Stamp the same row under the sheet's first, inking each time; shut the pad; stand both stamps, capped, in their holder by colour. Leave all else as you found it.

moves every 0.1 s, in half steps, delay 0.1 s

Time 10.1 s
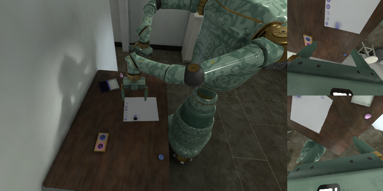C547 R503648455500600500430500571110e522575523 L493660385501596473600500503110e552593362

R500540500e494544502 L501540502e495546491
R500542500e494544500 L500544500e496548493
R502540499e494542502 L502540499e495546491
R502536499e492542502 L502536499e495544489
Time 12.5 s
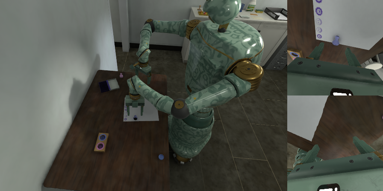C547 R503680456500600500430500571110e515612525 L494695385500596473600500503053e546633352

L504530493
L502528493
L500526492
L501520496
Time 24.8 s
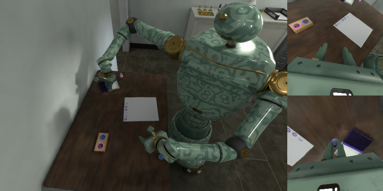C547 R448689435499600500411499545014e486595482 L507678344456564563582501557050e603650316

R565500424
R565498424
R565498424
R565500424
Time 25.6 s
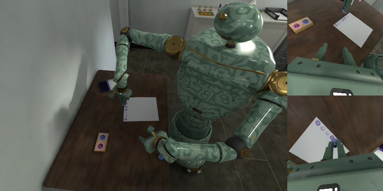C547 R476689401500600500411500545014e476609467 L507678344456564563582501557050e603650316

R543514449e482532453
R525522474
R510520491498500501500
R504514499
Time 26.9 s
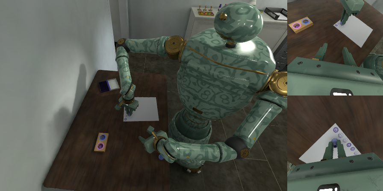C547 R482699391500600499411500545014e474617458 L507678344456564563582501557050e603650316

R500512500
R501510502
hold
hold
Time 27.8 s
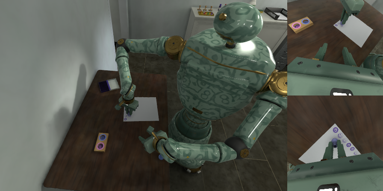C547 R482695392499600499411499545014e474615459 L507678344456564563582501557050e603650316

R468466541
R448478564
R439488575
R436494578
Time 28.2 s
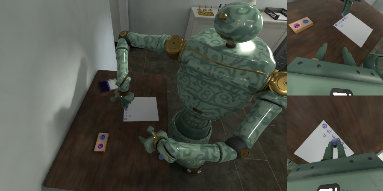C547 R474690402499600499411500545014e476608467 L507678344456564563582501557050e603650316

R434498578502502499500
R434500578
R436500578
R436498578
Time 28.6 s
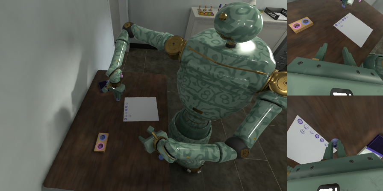C547 R458689421500600500411500546014e483598478 L507678344456564563582501557050e603650316

R436498578e520482523
R436498580e516492518
R436498578
R436498578
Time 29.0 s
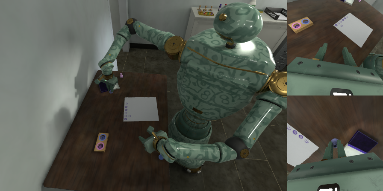C547 R444689438500600500411500546014e487595482 L507678344456564563582501557050e603650316

R437502575
R440506572
R459520550
R479534527
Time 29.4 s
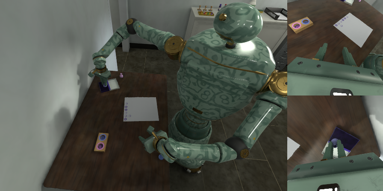C547 R432691453500600499411500546014e486596481 L507678344456564563582501557050e603650316

R493534511
R499526502
R500518500
R502514499
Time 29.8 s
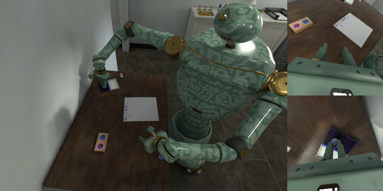C547 R430697454499600500411499546014e484599479 L507678344456564563582501557050e603650316

R502510499
hold
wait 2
R502490499
R503472497
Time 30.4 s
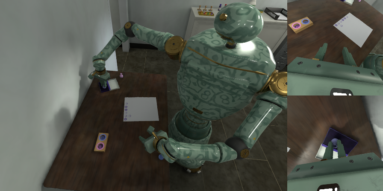C547 R431697454499600500411499546014e484599479 L507678344456564563582501557050e603650316

R513460488
R527464473
R548478450
R565492430e507498508
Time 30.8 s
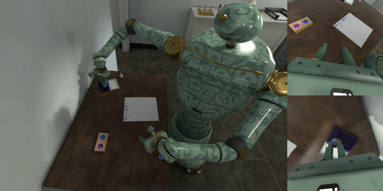C547 R434690450499600500411499546014e486594482 L507678344456564563582501557050e603650316

R573496422
R574498421
R576500421
R576500419
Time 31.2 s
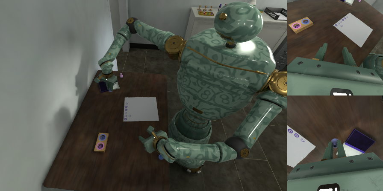C547 R450689433499600500411499546014e486595481 L507678344456564563582501557050e603650316

R573498422
R574498421
R574500421
R574502421
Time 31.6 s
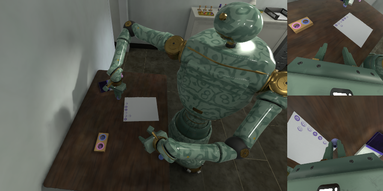C547 R464689417499600500411499546014e483599477 L507678344456564563582501557050e603650316

R571508424
R567516430
R544532453
R521542479
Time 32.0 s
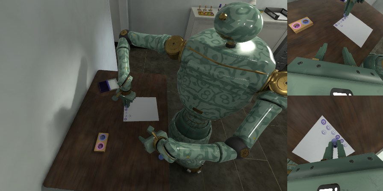C547 R481692399499600500411499546014e476611465 L507678344456564563582501557050e603650316

R507538494
R502530499
R500520500
R501514502
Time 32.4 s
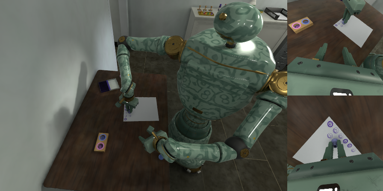C547 R482700398499600500411499546014e475614462 L507678344456564563582501557050e603650316

R501514502
hold
hold
hold
R501494502
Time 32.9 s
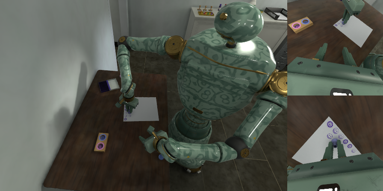C547 R482700398499600500411499546014e475614462 L508678344456564563582501557050e603650316

R501472502
R494454508
R483452520
R461464543
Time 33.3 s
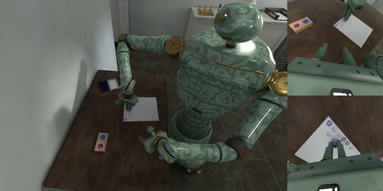C547 R481692400499600500411499546014e476610466 L507678344456564563582501557050e603650316

R439478567
R429490578
R426496581
R426498581e525470534
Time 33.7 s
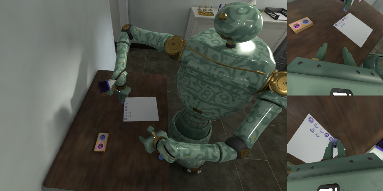C547 R466689415500600500411500546014e482599476 L507678344456564563582501557050e603650316

R426498581e523480529
R426498581
R428500580
R427498578
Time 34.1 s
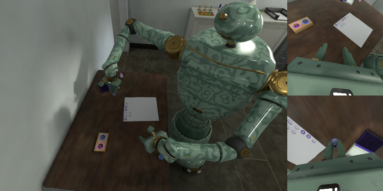C547 R452689431500600500411500546014e486596481 L507678344456564563582501557050e603650316

R427498578
R427500578
R429506576
R449522553
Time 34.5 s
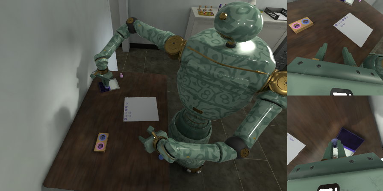C547 R434689450500600500411500546014e486595481 L507678344456564563582501557050e603650316

R473534529
R489534512
R499528504
R502520499
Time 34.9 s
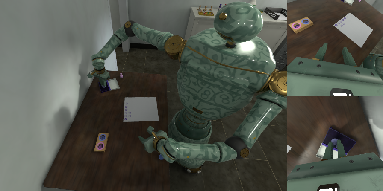C547 R430696454499600500411499546014e483599478 L507678344456564563582501557050e603650316

R502514499
hold
hold
hold
hold
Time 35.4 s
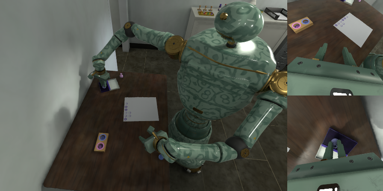C547 R430697454499600500411499546014e483599478 L508678344456564563582501557050e603650316

R502490499
R504472499
R514460492
R531464478e519484521
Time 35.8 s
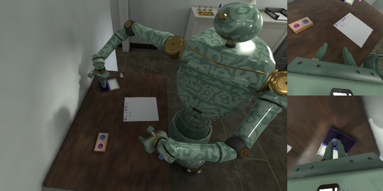C547 R431692453499600500411499546014e485596480 L507678344456564563582501557050e603650316

R555478461
R576490446
R588496440
R590498438
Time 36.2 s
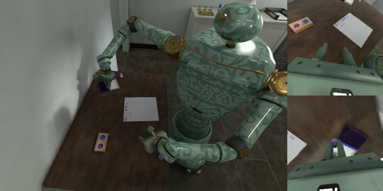C547 R446689443499600500411499546014e489593484 L507678344456564563582501557050e603650316

R590500438
R590500438
R588498438
R587500441e489518491
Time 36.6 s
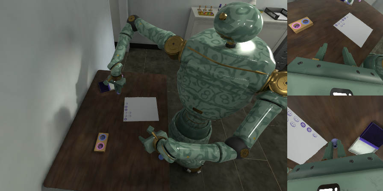C547 R465689429499600500411499546014e488592483 L507678344456564563582501557050e603650316

R585508443
R578518445
R552534464
R525544484
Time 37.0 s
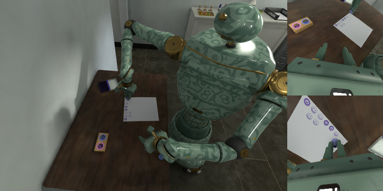C547 R481693418499600500411499546014e483599478 L507678344456564563582501557050e603650316

R509540495
R502528499
R501518502
R501512502
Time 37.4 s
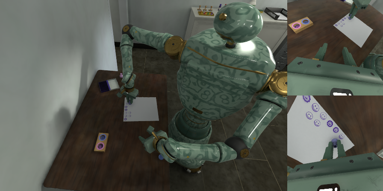C547 R482700417499600500411499546014e481602475 L507678344456564563582501557050e603650316

R501514502
hold
hold
R501494502 L516500489
R500472500 L534500475
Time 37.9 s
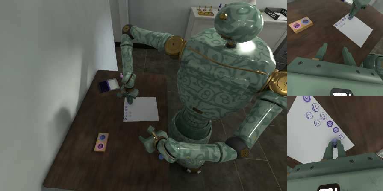C547 R482700417499600500411499546014e481602475 L508678344456564563582501557050e603650316

R504454493 L555498461
R511452482500498500500 L571498451
R524464455500492500500 L578498447
R536474426500486500500 L579500445
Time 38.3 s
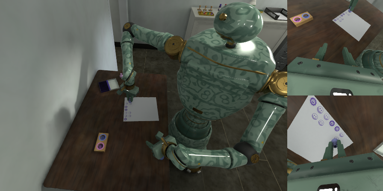C547 R483691414499600500411499545014e481601476 L520678334455564562582501557050e618653308

R543484414500484500500 L579502443
R546492411500486500500 L579500443
R548496408500486500500e467560410 L579500445
R548496408500484500500e472554400 L581500444
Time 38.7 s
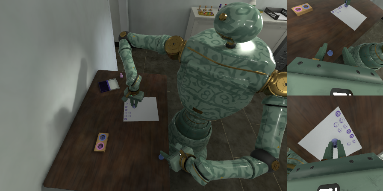C547 R491688398499600500407499536014e476611464 L535678324456564562582501557050e630653304

R548494408498484501500e480546398 L579500445
R548496408498486501500 L576500448
R548496410500486500500 L561498459
R548496410500486500500 L543498470
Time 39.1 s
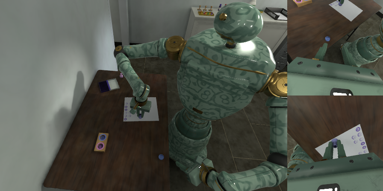C547 R503688375500600500403500524014e471624435 L554678310456564562582501557050e648650300

R546494411498486501500 L523500485
R546494411498484501500
R546496411500484500500
R546496409500486500500
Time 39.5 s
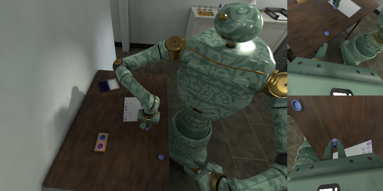C547 R513687355499600500401499512014e474627412 L558678307456564563582501557050e650649299

R548494408498486501500
R549496412498486501500
R547498413498484499500
R544502416498486499500
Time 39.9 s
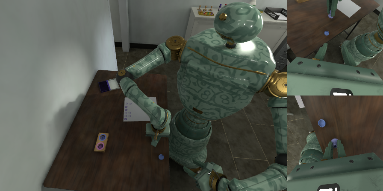C547 R522686338499600501400499503014e481627396 L558678307456564563582500557050e650649299

R532510438498490501500
R517520466
R507520488
R501512498
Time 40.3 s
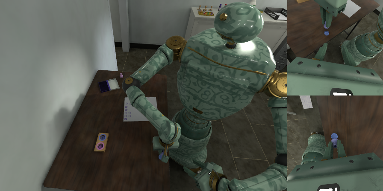C547 R529688324499600500400499495014e490628383 L558678307456564563582500557050e650649299

R500506500
hold
hold
hold
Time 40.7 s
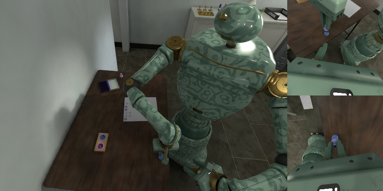C547 R530690323499600500400499495014e490629383 L558678307456564563582500557050e650649299

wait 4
R501510504
R502522506
R501526504
R501526502
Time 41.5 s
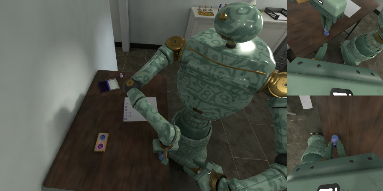C547 R530694324499600500400499495014e491631384 L558678307456564563582500557050e650649299

R501520502
R502516501498498499500
R502516501
R501516502500500500500
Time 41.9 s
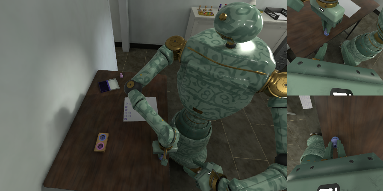C547 R530699324500600499400500495014e491634385 L558678307456564563582500557050e650649299

R500512500e501498498
R500514500e501496496
R498520501e502502499
R498522501
